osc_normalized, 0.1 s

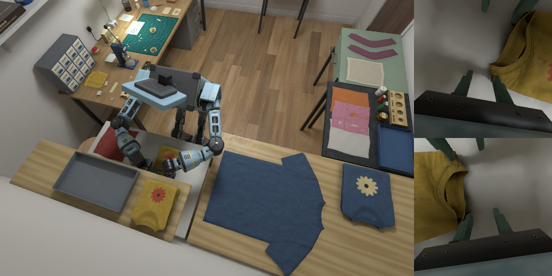R 641 -20 42, 17 19 -97, 99 -3 16, 45. L 641 111 42, 18 -19 -97, -98 -2 -18, 45. Base. Camera 891 562 1382, -41 -20 -89, -30 95 -7

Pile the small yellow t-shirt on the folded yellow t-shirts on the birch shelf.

[0.018, 0.002, -0.001, 0.003, -0.026, -0.004, 0.17, 0.020, 0.001, 0.001, -0.002, -0.022, 0.005, 0.18, 0.000, 0.000, 0.000]
